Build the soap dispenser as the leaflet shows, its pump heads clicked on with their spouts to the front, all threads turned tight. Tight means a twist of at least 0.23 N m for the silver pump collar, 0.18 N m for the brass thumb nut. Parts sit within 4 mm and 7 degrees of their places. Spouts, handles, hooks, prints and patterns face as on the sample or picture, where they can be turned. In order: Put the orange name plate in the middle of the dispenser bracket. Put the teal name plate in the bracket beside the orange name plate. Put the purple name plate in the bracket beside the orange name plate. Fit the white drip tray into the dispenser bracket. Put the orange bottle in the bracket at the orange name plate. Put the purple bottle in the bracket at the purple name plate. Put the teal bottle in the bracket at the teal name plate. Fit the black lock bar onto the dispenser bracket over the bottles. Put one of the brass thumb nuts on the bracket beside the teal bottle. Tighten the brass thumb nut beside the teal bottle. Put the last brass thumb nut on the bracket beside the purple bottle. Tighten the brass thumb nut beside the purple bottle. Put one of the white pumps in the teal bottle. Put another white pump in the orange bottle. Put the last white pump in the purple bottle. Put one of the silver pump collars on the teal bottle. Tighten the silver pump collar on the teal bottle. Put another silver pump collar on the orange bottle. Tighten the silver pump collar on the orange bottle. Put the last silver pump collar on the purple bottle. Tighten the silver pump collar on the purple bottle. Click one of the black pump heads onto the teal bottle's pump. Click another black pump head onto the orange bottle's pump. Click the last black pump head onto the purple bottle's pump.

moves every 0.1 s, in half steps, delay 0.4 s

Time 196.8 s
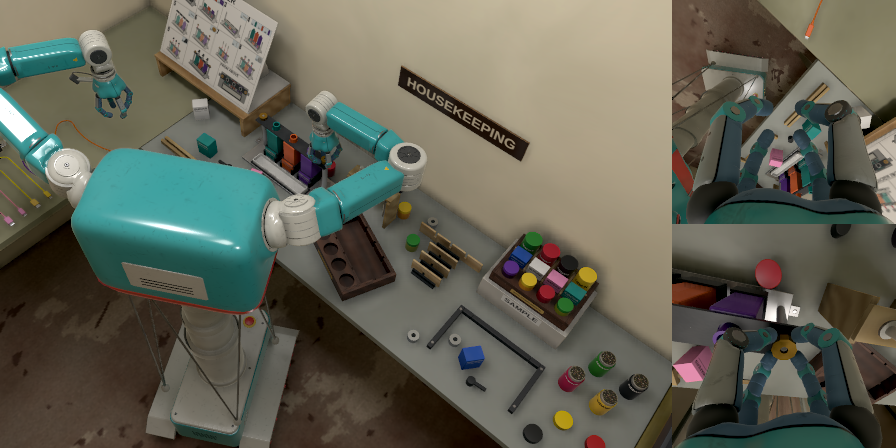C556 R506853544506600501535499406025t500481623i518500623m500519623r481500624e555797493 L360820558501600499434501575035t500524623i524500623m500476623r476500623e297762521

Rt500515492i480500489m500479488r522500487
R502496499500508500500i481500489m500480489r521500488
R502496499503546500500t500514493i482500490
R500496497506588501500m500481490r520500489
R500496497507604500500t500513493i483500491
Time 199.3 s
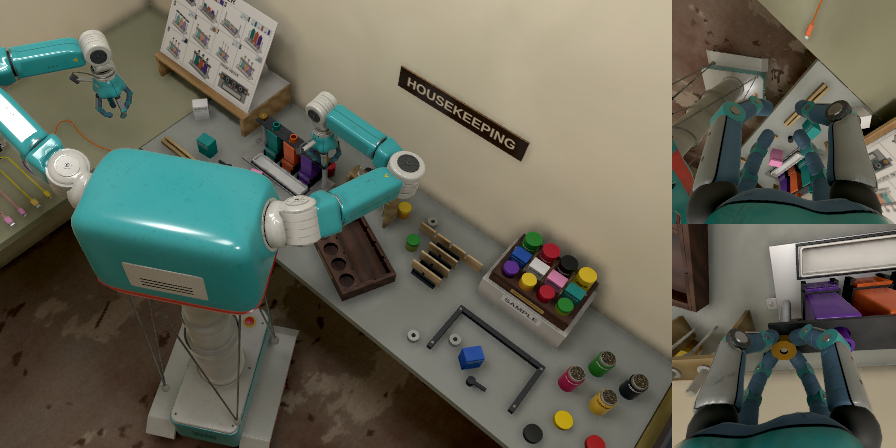C556 R506853544505600501524498597019t500484623i516500622m500517622r484500623e554805493 L360820558501600499434501575035t500524623i524500623m500476623r476500623e297762521

R502496499507610500500t500511494i486501493m501483491r517501490
R502496499507610500500t500504498i495500498m500494497r506500497
R500496500507602500500t500499500i501500500m500501500r499500500
R499496498504564499500t500498500i502500500m500502500r498500500
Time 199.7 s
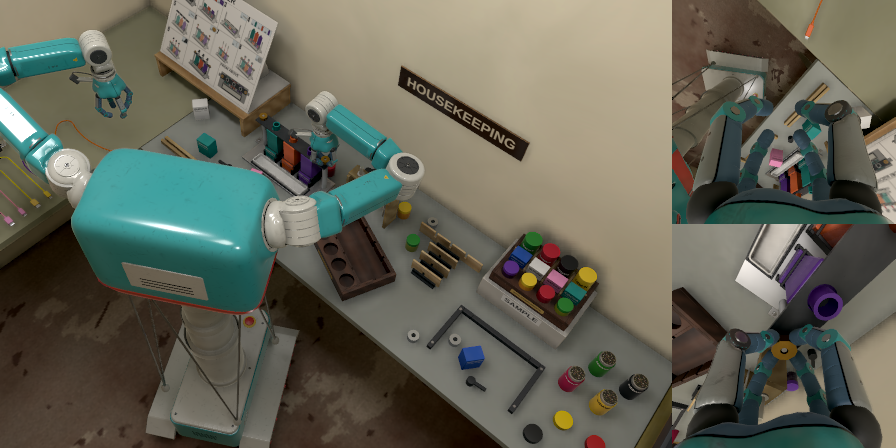C556 R506853544505600501592495539020t500484622i517500622m500517622r484500623e554807493 L360820558501600499434501575035t500524623i524500623m500476623r476500623e297762521

R500496497500518500500t500497500i503500500m500503500r497500500
R500496497497460500500t500497500i504500500m500504500r497500500
R499498498494414499500t500493500i507500500m500506500r493500500
R499498498494394499500i505500501e504482499
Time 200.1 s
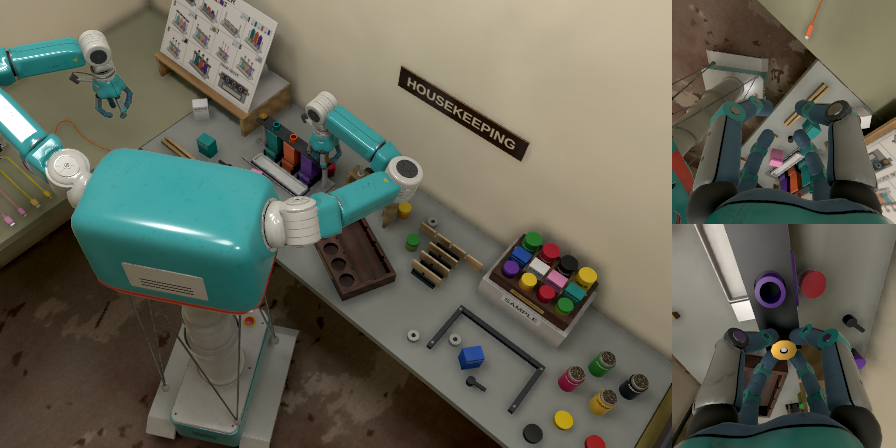C556 R506853544506600501596494471024t500482623i518500622m500519623r481500623e553810493 L360820558501600499434501575035t500524623i524500623m500476623r476500623e297762521

R500498500494390499500i504500501m500504501
R500498497492392499500
R500498497492392499500
R500496500493390500500i501500500m500501500
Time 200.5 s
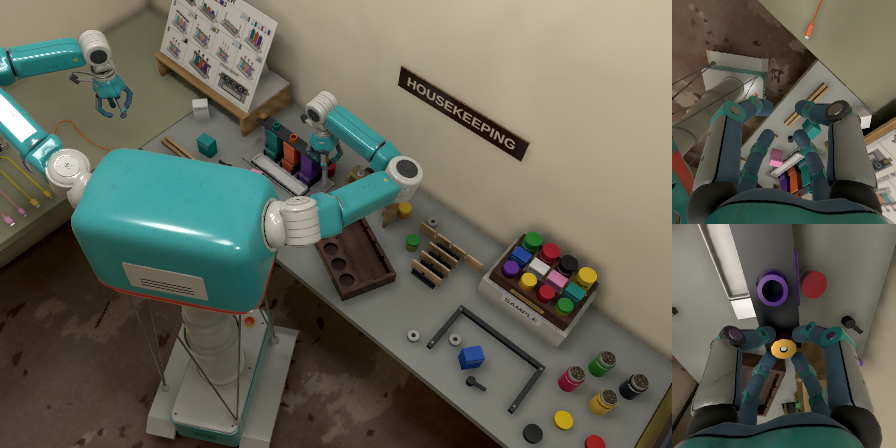C556 R506853544506600501599494512033t500477623i523500622m500523623r477500623e554808493 L360820558501600499434501575035t500524623i524500623m500476623r476500623e297762521

R499496498493392500500
R499498498493392498500
R499498498493390498500
R500496500494390499500
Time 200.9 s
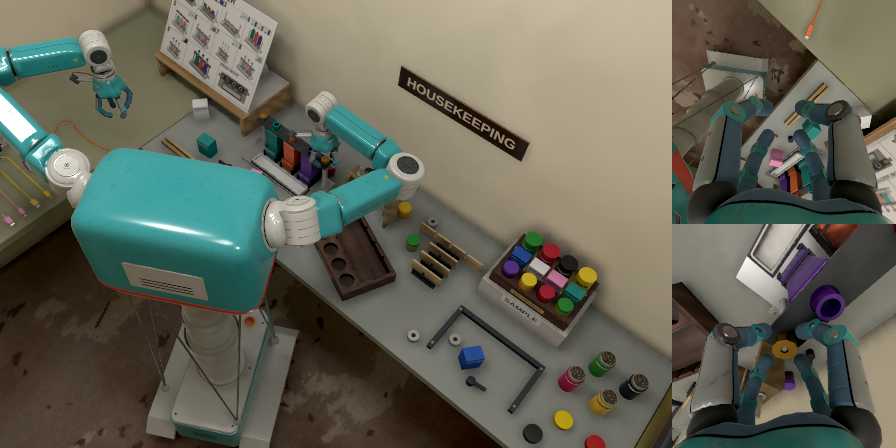C556 R506853544506600501549496587038t500474623i525500623m500526623r474500623e554805493 L360820558501600499434501575035t500524623i524500623m500476623r476500623e297762521

R502496499493390500500
R500498497492390499500e503484500
R499498498493392498500
R499496498494392499500
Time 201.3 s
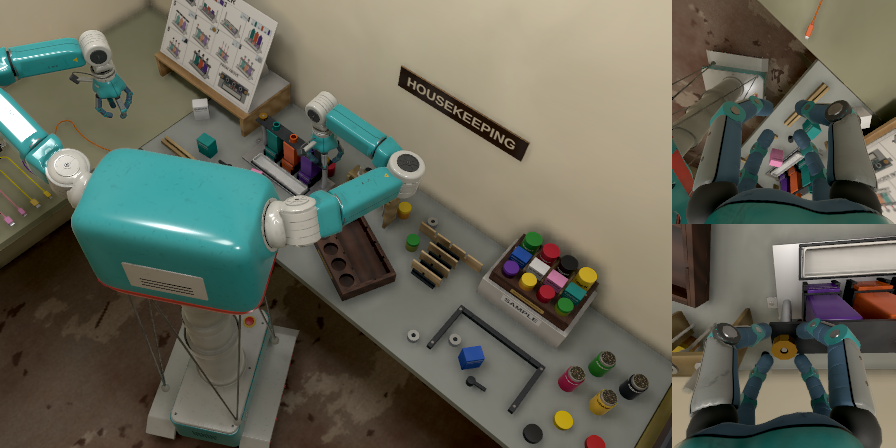C556 R506853544506600501479500598039t500474623i526500623m500526623r474500623e555803493 L360820558501600499434501575035t500524623i524500623m500476623r476500623e297762521

R499498498493390500500
R500498497493390498500
R499498498493390498500
R500496500493392498500
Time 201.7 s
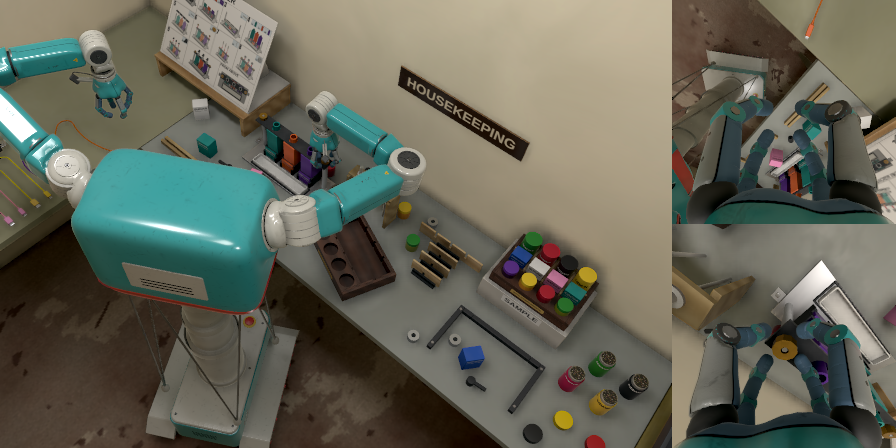C556 R506853544506600501414505550039t500474623i526500623m500526623r474500623e555801493 L360821558501600499434501575035t500524623i524500623m500476623r476500623e297762521

R500496500493392500500
R500498497493392500500
R500498497493390498500t500503500i496500500m500496500r504500500
R499498498493392498500t500510500i490500500m500495500r505500500e500484503
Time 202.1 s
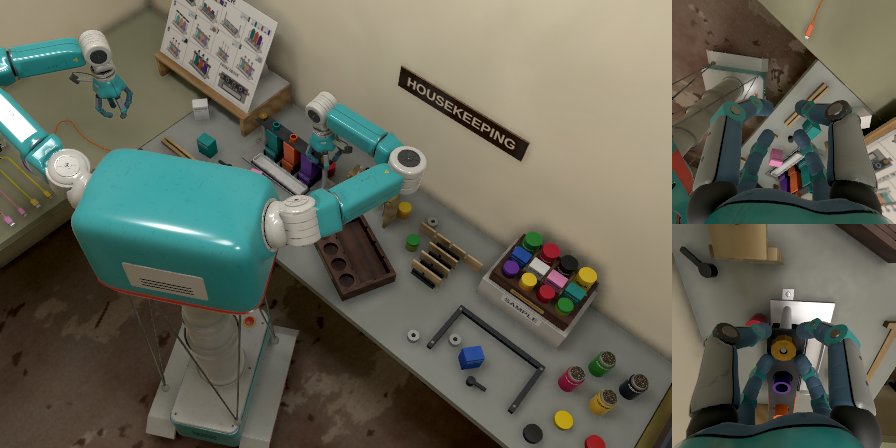C556 R506853544506600501405506469039t500474623i526500623m500526623r474500623e555799493 L360820558501600499434501575035t500524623i524500623m500476623r476500623e297762521

R499498498493392500500i495500500m500495500r505500500
R502496499493392500500t500504500i495500500m500495500r505500500
R500496497494398499500t500499500i496500500m500495500r505500500
R498496497497434500500t500501500i499500500m500499500r501500500
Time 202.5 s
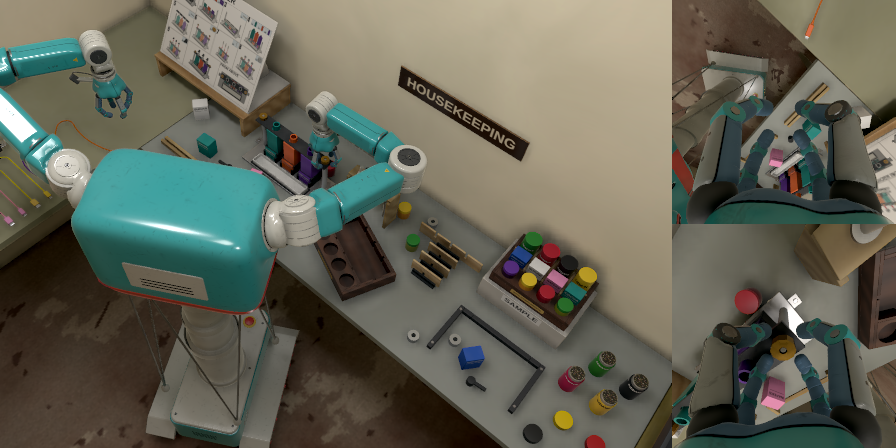C556 R506853544506600501459503409036t500475623i524500623m500525623r475500623e555797493 L360820558501600499434501575035t500524623i524500623m500476623r476500623e297762521

R499498498499476498500t500511495i486500493m500486493r514500493
Rt500519490i476500485m500476485r524500485
R499496498500500500500t500516491i479500487m500480488r521500487
Rt500517491i478500486m500479487r522500487
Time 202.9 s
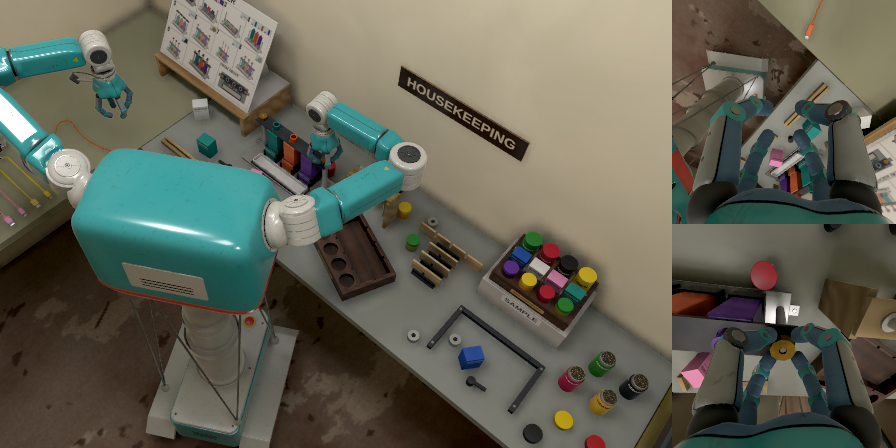C556 R507853544506600501532499405026t500480623i518500623m500519623r480500623e555796493 L360820558501600499434501575035t500524623i524500623m500476623r476500623e297762521

Rt500517491i477500486m500479487r522500487
Rt500518490i476500485m500478486r523500486
hold
hold
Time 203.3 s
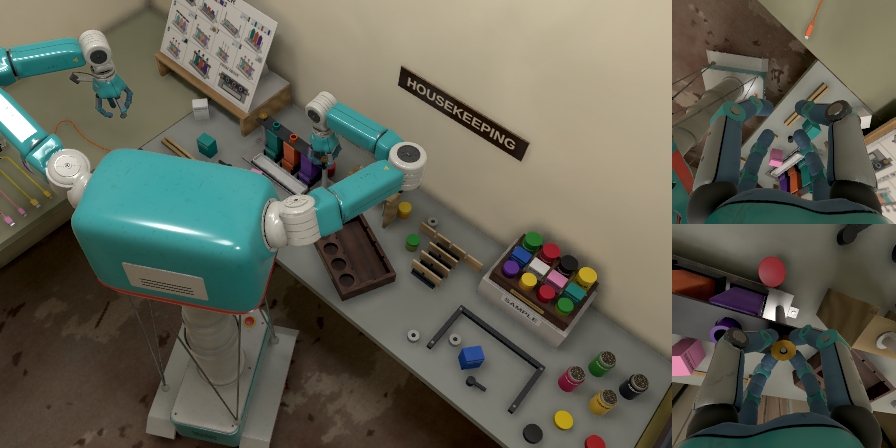C556 R506853544506600501537499407020t500483622i516500622m500516621r483500622e555796493 L360820558501600499434501575035t500524623i524500623m500476623r476500623e297762521

hold
R498492497
hold
Rt500519489i475500484m500477485r524500485
Rt500521487i472500481m500474482r527500482
R498494497503524500500t500525484i468500476m500470478r531500478
R499494496506568501500
R499492496506598501500t500524484
R498492497506606501500
R498494497508610501500
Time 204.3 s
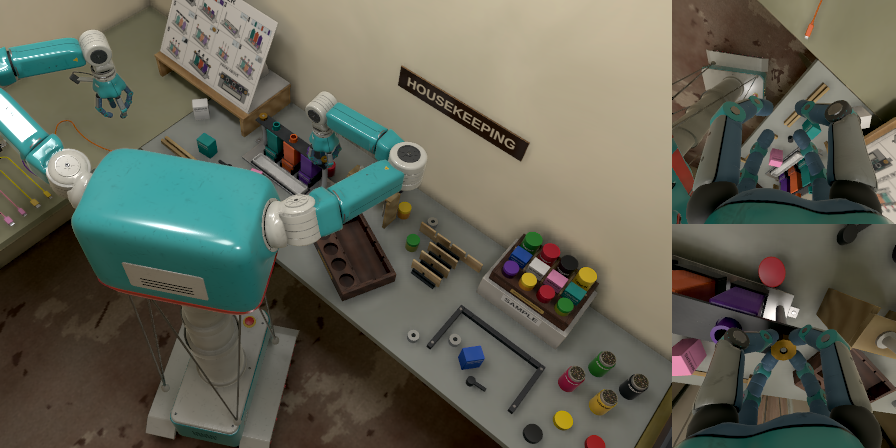C556 R506853544506600501530499405019t500483622i516500622m500516621r483500621e555797493 L360820558501600499434501575035t500524623i524500623m500476623r476500623e297762521

R498492497508610501500i469500477m500471479r530500479
R498492497506608501500
R499492498506610501500
R498492497508610501500
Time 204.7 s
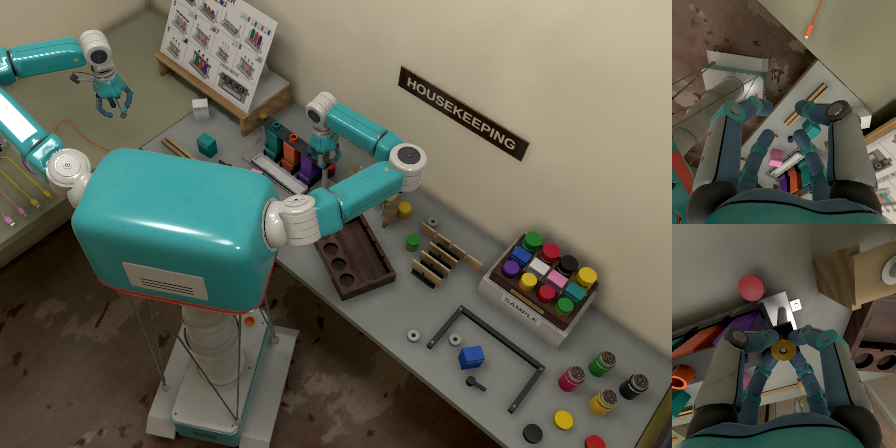C556 R506853544506600501454504411019t500483622i516500622m500516621r483500621e555798493 L360820558501600499434501575035t500524623i524500623m500476623r476500623e297762521

R498492497508608501500t500522486i472500481m500474483r527500482
R499494498507608500500t500518489i477500485m500479487r523500486e500500500
R499494498507608500500t500521487i474500483m500476484r526500483
R499492498507610500500
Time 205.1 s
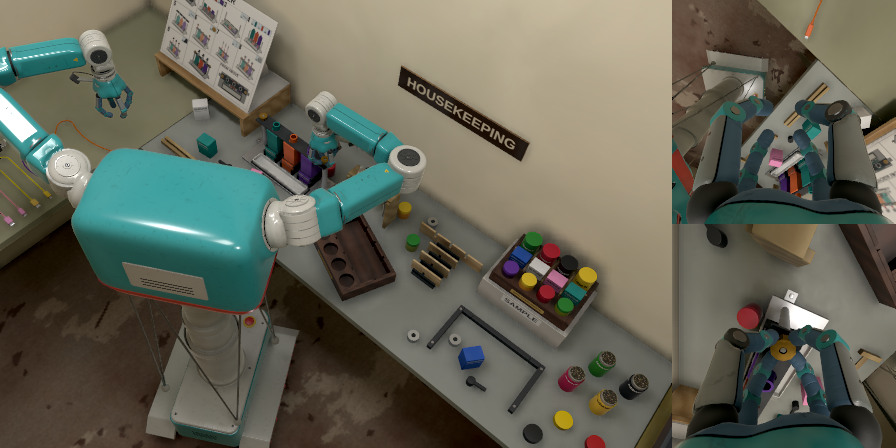C556 R506853544506600501404506474019t500483622i515500622m500516621r483500622e555800493 L360820558501600499434501575035t500524623i524500623m500476623r476500623e297762521

R500494497508610501500
R500494497508610501500
R500492497507608500500
R500494497507608500500t500522486i473500482m500474483r528500481
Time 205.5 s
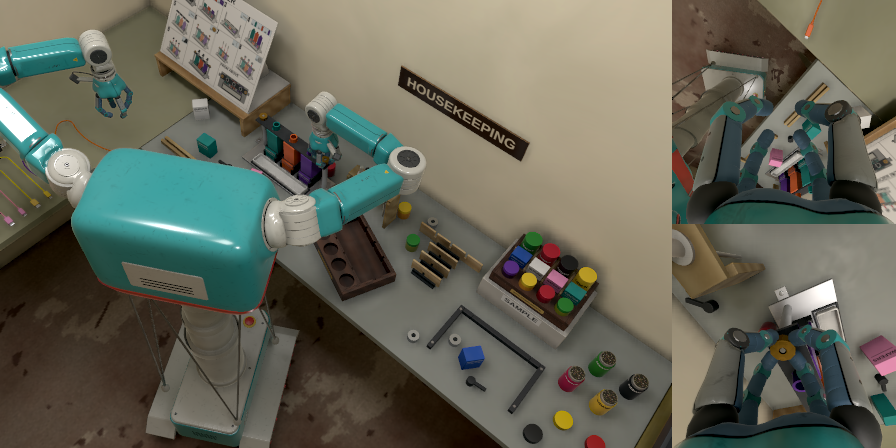C556 R506853544506600500422504562019t500483622i515500621m500516621r483500622e555801493 L360821558501600499434501575035t500524623i524500623m500476623r476500623e297762521

R500494497507610500500t500524484i470500479m500471480r531500478
R500492497507608500500
R500492497508610501500
R500494497508610501500r530500479e498500501
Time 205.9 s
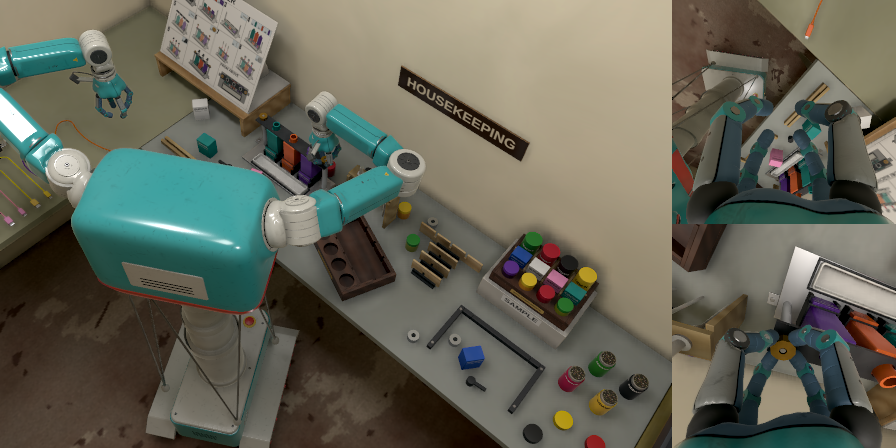C556 R506853544506600501493500600019t500484622i515500621m500516621r483500622e555804493 L360821558501600499434501575035t500524623i524500623m500476623r476500623e297762521

R500494497507610500500
R500492497507610500500
R500492497507608500500
R500494497507608500500t500512493i484500491m500484491r517500491
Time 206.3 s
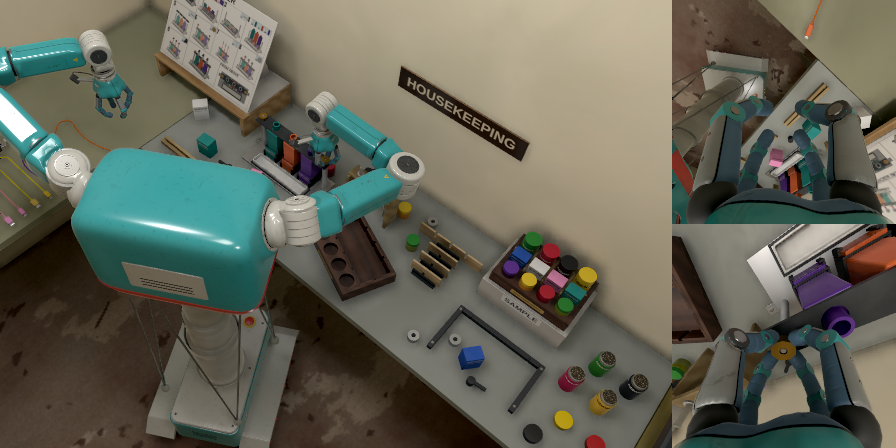C556 R506853544505600501569496572019t500484622i516500621m500516621r483500622e554805493 L360821558501600499434501575035t500524623i524500623m500476623r476500623e297762521

R500494497507608500500t500501500i499500500m500499500r501500500
R500494497506584501500t500499500i501500500m500501500r499500500
R500494497503542500500t500498500i502500500m500503500r497500500
R499496498500488500500t500497499i503500499m500503499r497500499
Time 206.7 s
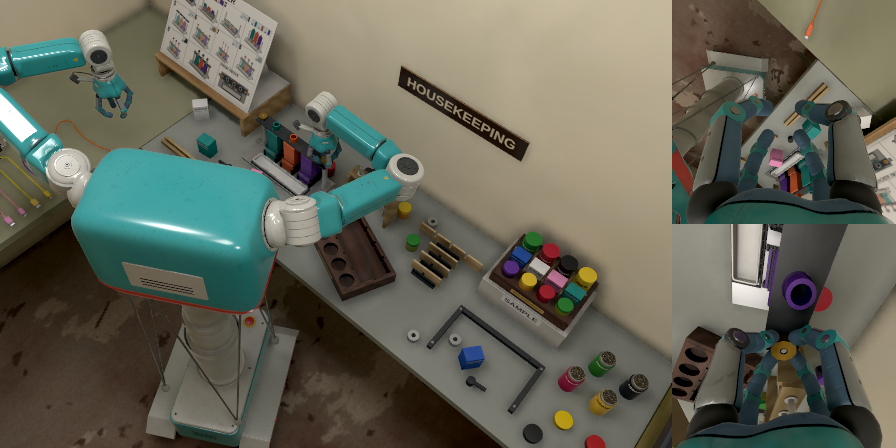C556 R506853544506600501600494497020t500483622i516500622m500516622r483500622e554808493 L360820558501600499434501575035t500524623i524500623m500476623r476500623e297762521

R498496497496434498500t500495500i506500500m500506500r495500500
R499496496493402498500t500494500i506500500r495500500
R499498498493392500500i505500501m500505501r495500501
R499500498493392500500t500497501i503500501
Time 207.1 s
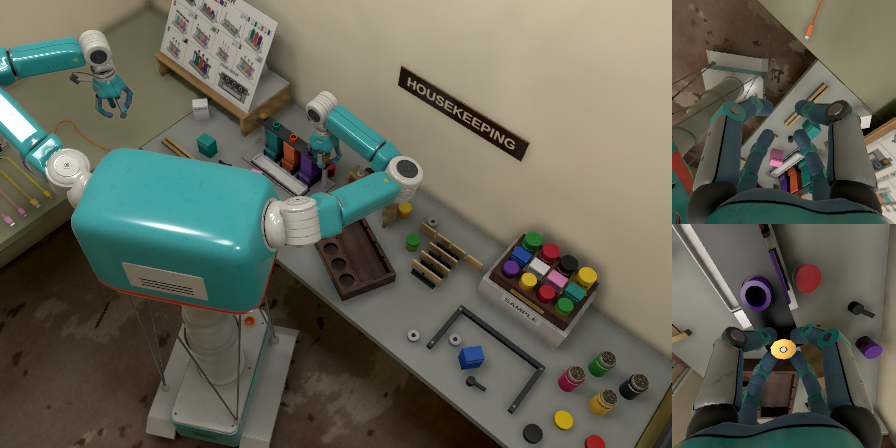C556 R506853544506600501597495476025t500480622i519500622m500519622r480500622e554809493 L360820558501600499434501575035t500524623i524500623m500476623r476500623e297762521

R500498497493392498500i502500501m500502501
R500496497493390498500
R499496498493392500500e503482500
R500498500493392500500
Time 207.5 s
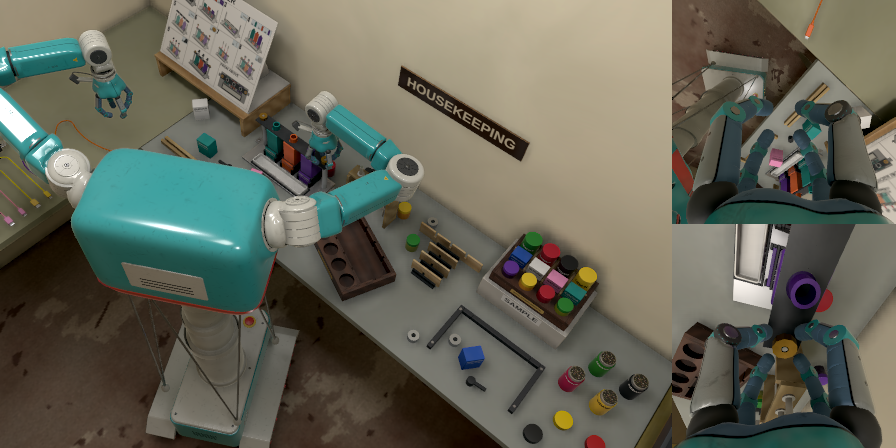C556 R506853544506600501586495551037t500475622i525500623m500524622r475500623e554807493 L360820558501600499434501575035t500524623i524500623m500476623r476500623e297762521

R500498500493390498500
R499498498493392498500
R499496498492392499500
R500496497493392500500
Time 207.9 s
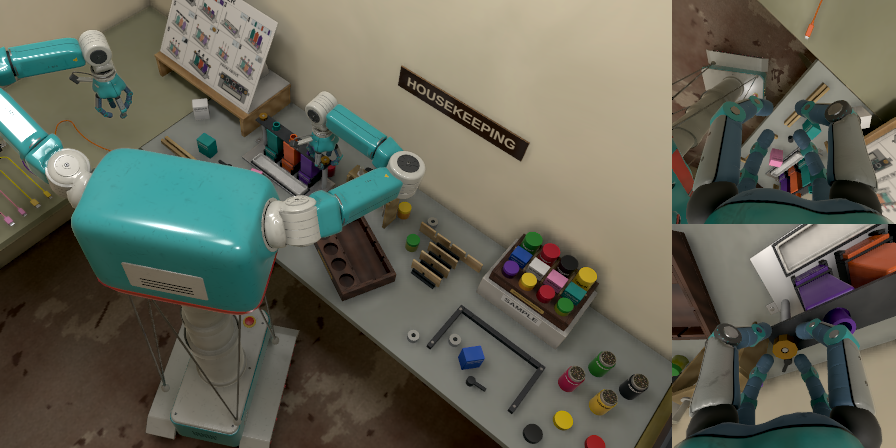C556 R506853544506600501510498600039t500474623i525500623m500526623r474500623e555804493 L360820558501600499434501575035t500524623i524500623m500476623r476500623e297762521

R502498499493390500500
R499498498493392498500
R499496498493392498500
R499496498494390499500
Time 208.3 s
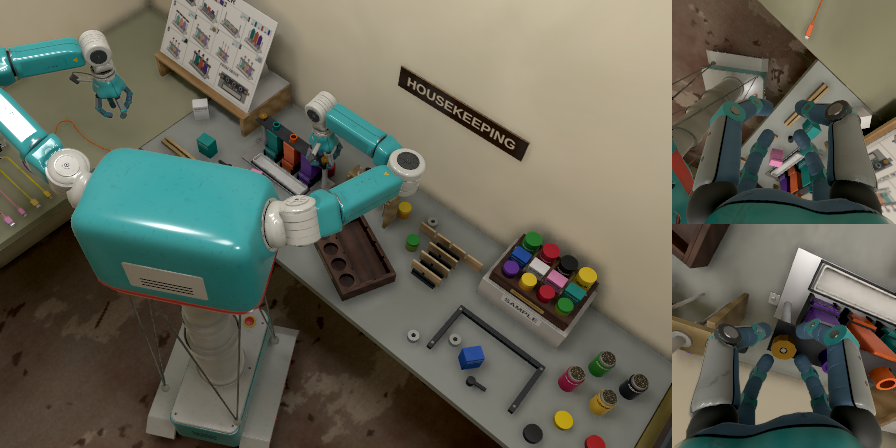C556 R506853544506600501433503574039t500474623i525500623m500526623r474500623e555802493 L360820558501600499434501575035t500524623i524500623m500476623r476500623e297762521

R500498500493390500500
R500498497492392499500e500486503
R499498498493392498500
R499496498494392499500
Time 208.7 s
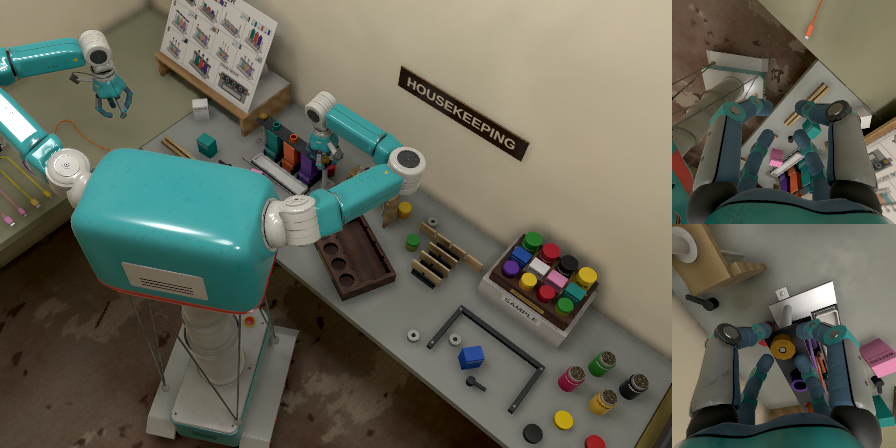C556 R506853544506600501401506511039t500474623i525500623m500526623r474500623e555800493 L360820558501600499434501575035t500524623i524500623m500476623r476500623e297762521

R500498497493390500500
R502498499493390500500t500505500i495500500m500495500r505500500
R500496500494392499500
R499496498493392498500t500506500i495500500m500495500r505500500
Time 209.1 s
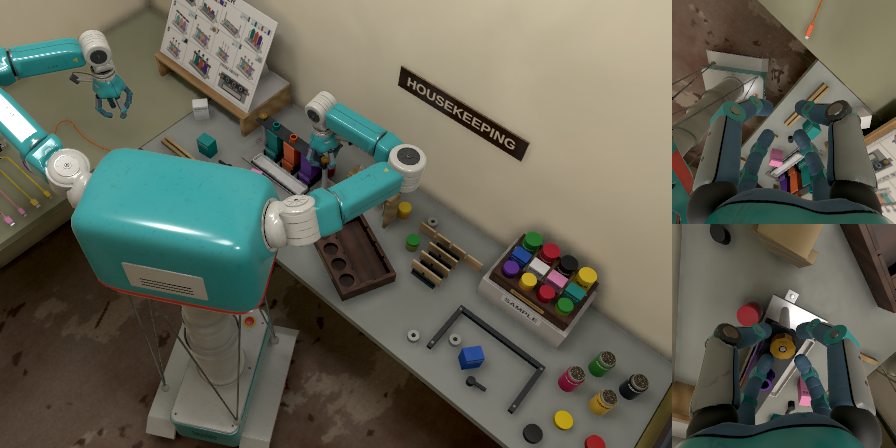C556 R506853544506600501432505427039t500474623i525500623m500526623r474500623e555798493 L360820558501600499434501575035t500524623i524500623m500476623r476500623e297762521

R499498498493392498500t500506500i495500500m500495500r505500500
R500498500494416499500t500505500i495500500m500495500r505500500
R502498499497456500500t500504498i494500498m500494498r506500498
Rt500512494i482500491m500483491r517500491
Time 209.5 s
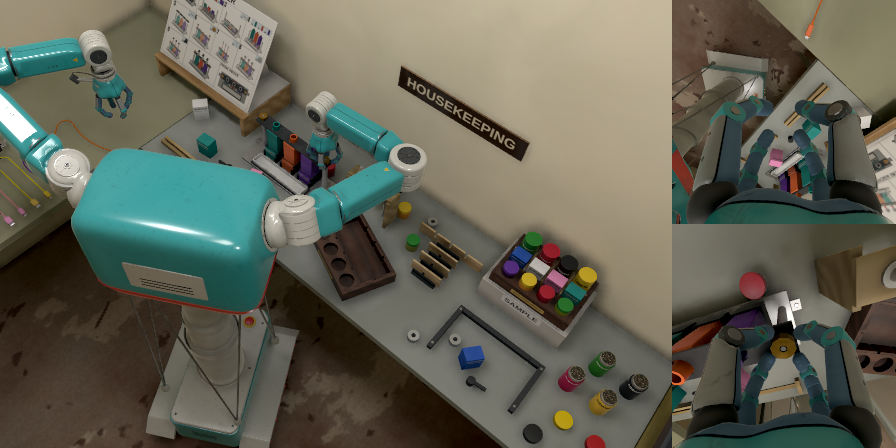C556 R506853544506600501498501400030t500479623i521500623m500522623r478500623e555797493 L360820558501600499434501575035t500524623i524500623m500476623r476500623e297762521

Rt500516491i478500487m500479487r522500487
Rt500514493i481500489m500482490r519500490
Rt500513493
Rr518500490
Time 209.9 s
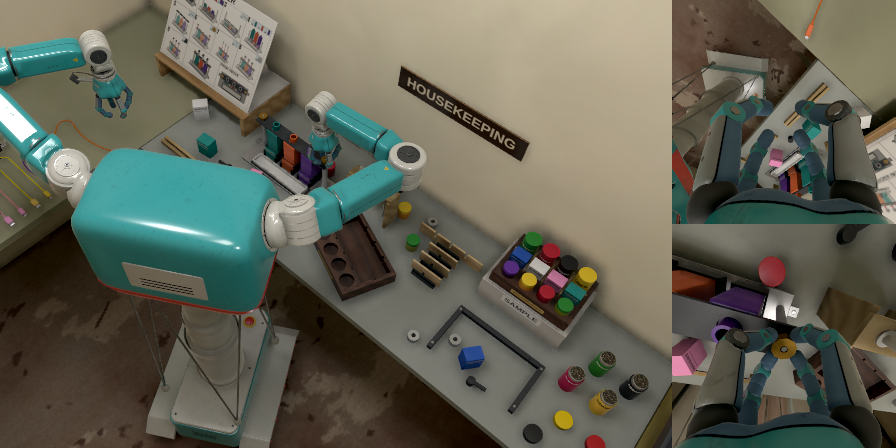C556 R506853544506600501537498407022t500482623i517500623m500517622r483500623e555797493 L360820558501600499434501575035t500524623i524500623m500476623r476500623e297762521

R499494498503522500500t500514492i481500489m500482490
R499496498506560501500e500496500
R500496497506588501500
R500494497506596501500i480500488m500481489r519500489
R499496498506596501500t500515492r520500488
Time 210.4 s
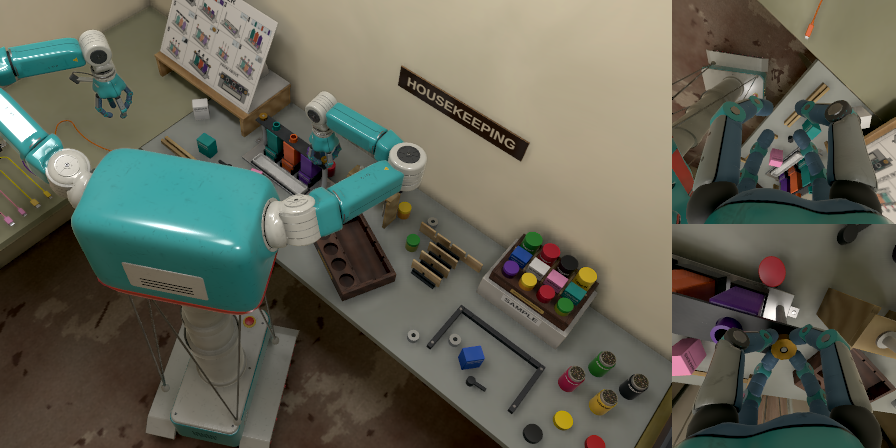C556 R506853544506600501531499405020t500483622i517500622m500516622r483500622e555797493 L360820558501600499434501575035t500524623i524500623m500476623r476500623e297762521

R500496497507598500500
R500494497507598500500i479499488r520499488
R500494497506596501500t500516491i478499487m500479488r522499487
R500494497507596502500t500519489i475499484m500476485r525499484
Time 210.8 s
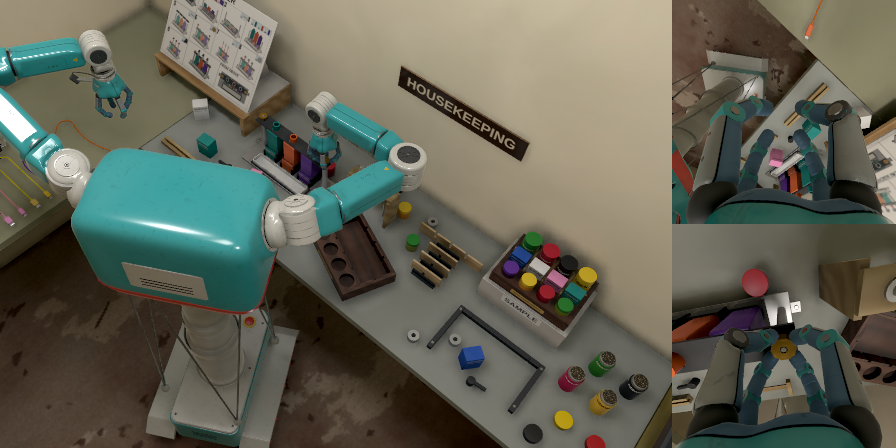C556 R506853544506600501462503407020t500483622i517500622m500516622r483500622e555798493 L360820558501600499434501575035t500524623i524500623m500476623r476500623e297762521

R500496497508598501500t500516491i478499487m500479488r522499487
R500494497507598500500t500518489i475499484m500476485r525499484
R500494497506598501500t500520487i473499482m500474483r528499481
R500494497506596501500t500527481i465499472m500466473r536499471
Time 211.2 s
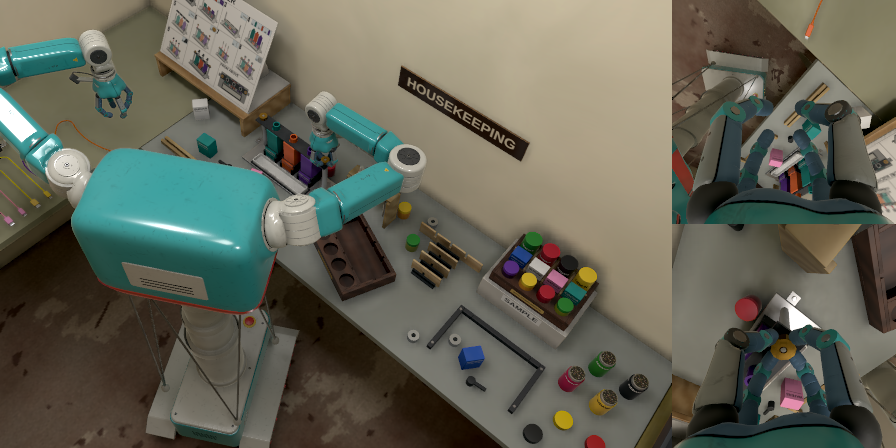C556 R506853544506600501410505457020t500483622i516500622m500516621r483500622e555799493 L360821558501600499434501575035t500524623i524500623m500476623r476500623e297762521

R500494497507598500500t500528480i464499470m500464471r537499469e500500500
R500494497507598500500t500528479i464499469m500464470r537499468
R500494497507596500500i464499470r537499468
R500494497507598500500
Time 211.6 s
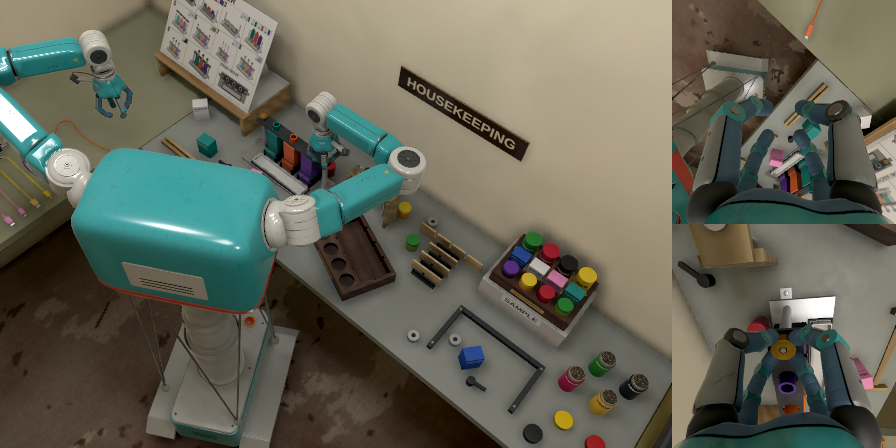C556 R506853544505600501402505521019t500484622i516500622m500516621r483500622e555801493 L360821558501600499434501575035t500524623i524500623m500476623r476500623e297762521

R500494497507600500500
R500494497506588501500
R500494497506570501500
R500494497504558499500
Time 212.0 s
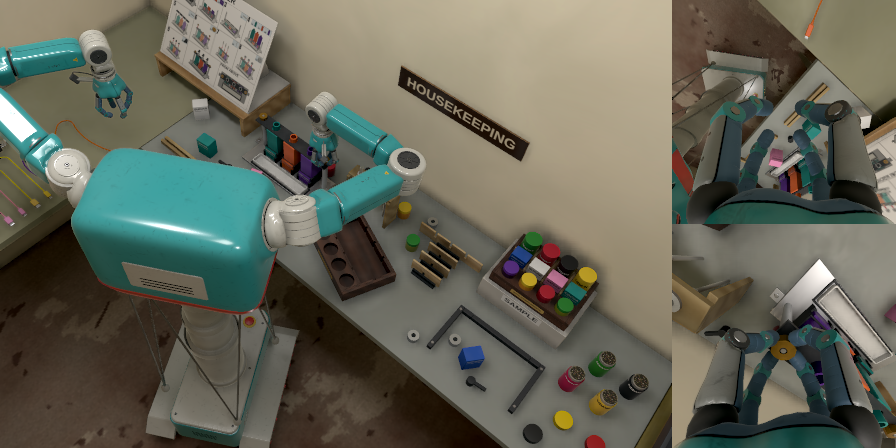C556 R506853544506600501442503581019t500484622i516500621m500516621r484500622e555802493 L360820558501600499434501575035t500524623i524500623m500476623r476500623e297762521

R500494497504556499500
R500494497504554499500
R500494497504554499500
R500494497504554499500
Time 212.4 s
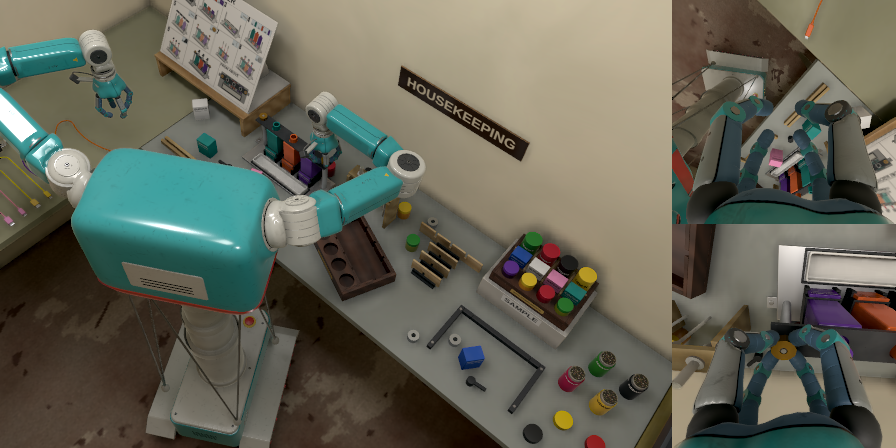C556 R506853544506600501505499600018t500484621i516500621m500516621r484500622e555804493 L360821558501600499434501575035t500524623i524500623m500476623r476500623e297762521

R499494496504554499500
R499494496503554500500e500498500
R500494497503554500500
R500494497504554499500t500526481i464499470m499463469r537499467
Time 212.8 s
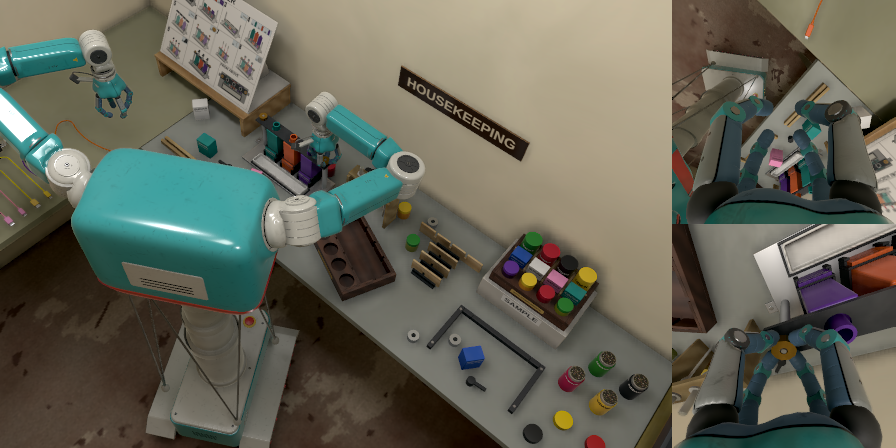C556 R506853544506600501540497591018t500484621i516500621m500516621r484500622e554805493 L360821558501600499434501575035t500524623i524500623m500476623r476500623e297762521

R499494496504554499500
R499494496504554499500
R499494496504554499500
R499494496504560499500
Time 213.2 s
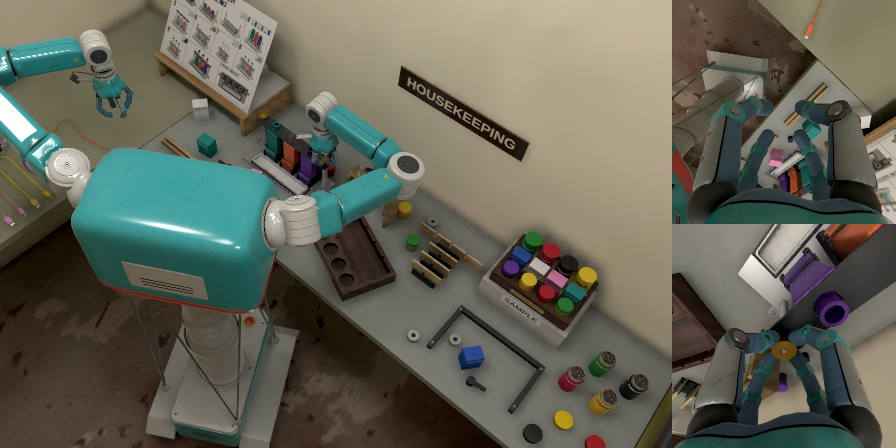C556 R506853544505600501574496567018t500484621i516500621m500516622r484500622e554806493 L360820558501600499434501575035t500524623i524500623m500476623r476500623e297762521

R500494497504568499500
R500494497504574499500
R499494496506578501500
R499494496506560501500t500515492i479499488m499478487r522499487
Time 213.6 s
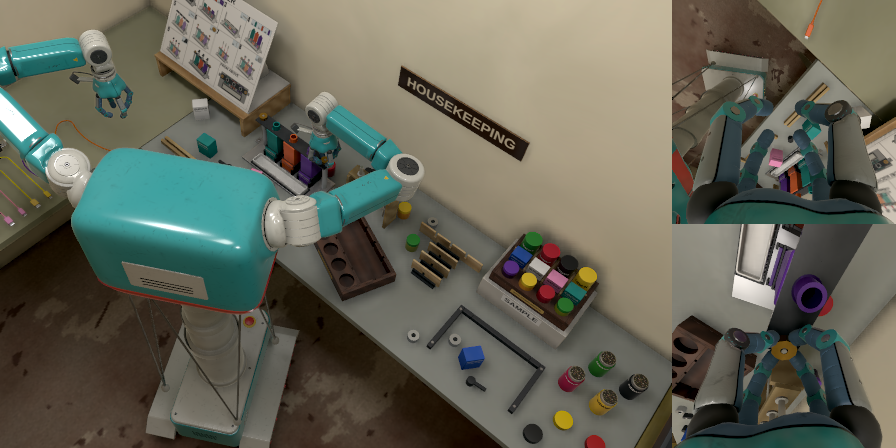C556 R506853544506600501595494531019t500484621i516500621m500516622r484500622e554808493 L360821558501600499434501575035t500524623i524500623m500476623r476500623e297762521

R499494496502528499500t500499500i499500500m500499500r500500501
R499494496499508498500t500499500i501500500m500501500r499500500
R500496497500502500500t500498500i502500500m500503500r497500500
R499496498500476500500t500498499i502500499m500503499r497500499
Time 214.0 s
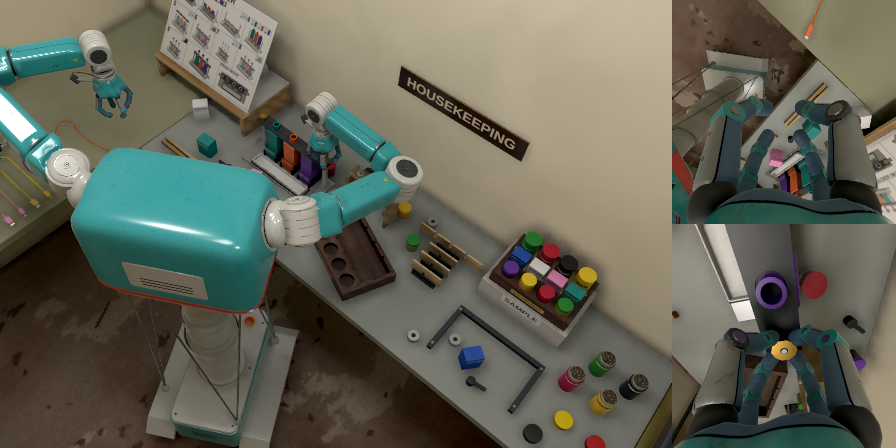C556 R506854544505600501596495472019t500484621i516500622m500516622r484500622e554810492 L360821558501600499434501575035t500524623i524500623m500476623r476500623e297762521

R499496498496432498500t500495500i505500500m500506500r494500500
R500496497493402498500t500493501i507500500r494500501e504482502
R500498497493394500500t500495501m500505501r495500501
R499498498493390500500t500497501i503500501r497500501
